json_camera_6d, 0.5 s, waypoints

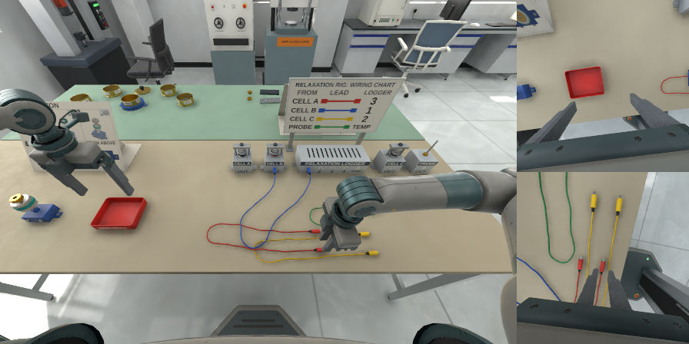R 208 221 599, 0 66 75, 5 75 -66, 24. L -448 54 566, 0 66 75, 100 0 0, 128. Base. Head 0 49. Camera 1489, 0 -66 -75
{"right": {"position": [0.208, 0.221, 0.599], "rotation": [0.999, -0.034, 0.034, 0.048, 0.752, -0.658], "gripper": 0.024}, "left": {"position": [-0.448, 0.054, 0.566], "rotation": [-0.001, -0.753, 0.658, 1.000, -0.001, 0.000], "gripper": 0.128}, "base": [0.000, 0.000, 0.000], "head": [0.000, 0.850]}

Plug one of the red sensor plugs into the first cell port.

{"right": {"position": [0.208, 0.257, 0.641], "rotation": [1.000, -0.020, 0.022, 0.030, 0.753, -0.658], "gripper": 0.024}, "left": {"position": [-0.448, 0.054, 0.566], "rotation": [-0.001, -0.753, 0.658, 1.000, -0.002, -0.001], "gripper": 0.128}, "base": [0.000, 0.000, 0.000], "head": [0.001, 0.851]}
